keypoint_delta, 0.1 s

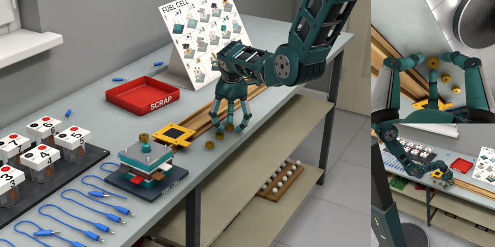R 128 725 1337, 0 100 -3, -10 -3 -99, 40, tips 0 -28 153, 25 14 153, -25 14 152. Base. Camera 744, 0 48 88, 100 0 0

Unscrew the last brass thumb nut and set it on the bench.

R501493499500500505499500496t500500500i500500500m499500500 B500500500
